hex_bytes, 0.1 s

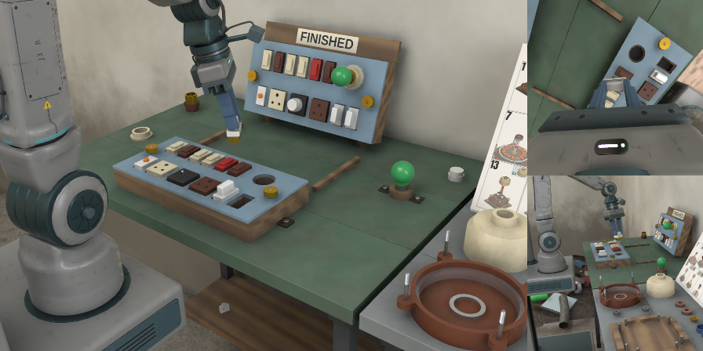R -74 422 1028, 23 97 -1, -6 1 -100, 31. Camera 565, -2 47 88, 100 4 0

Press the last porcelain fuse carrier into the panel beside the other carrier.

86894A8447A87FB983D43
